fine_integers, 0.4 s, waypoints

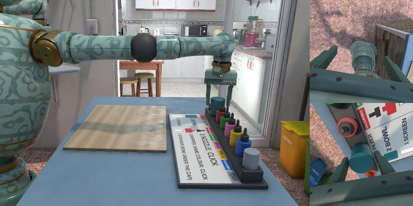R 294 -778 97, 2 1 -100, -15 99 0, 62. L 440 130 231, 0 0 -100, 0 -100 0, 110. Base. Camera -680 -855 384, 91 30 -30, 32 -95 1
29399,-77757,9712,-2381,31147,87,6204,43989,13018,23094,-31412,-5,18,11000,0,0,0

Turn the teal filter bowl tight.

29340,-77669,11696,-1967,31185,98,6204,44001,13003,23095,-31413,-6,13,11000,-4,-1,-3
